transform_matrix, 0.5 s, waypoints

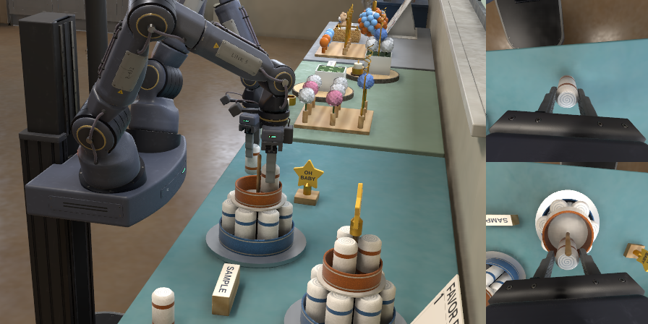R 450 -153 188, 0 0 -100, -14 99 0, 49. L 331 248 86, 0 0 -100, 18 98 0, 40. Base. Camera 679 -1606 781, -19 91 -36, 98 21 3
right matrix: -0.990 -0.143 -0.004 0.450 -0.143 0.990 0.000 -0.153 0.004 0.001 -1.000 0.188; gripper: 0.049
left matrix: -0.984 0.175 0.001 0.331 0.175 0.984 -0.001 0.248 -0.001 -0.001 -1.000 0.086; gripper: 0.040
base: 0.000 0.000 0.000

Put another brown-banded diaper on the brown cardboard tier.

right matrix: -0.990 -0.143 -0.004 0.448 -0.143 0.990 0.001 -0.160 0.003 0.002 -1.000 0.236
left matrix: -0.959 0.282 0.003 0.354 0.282 0.959 -0.001 0.139 -0.003 0.000 -1.000 0.158; gripper: 0.034
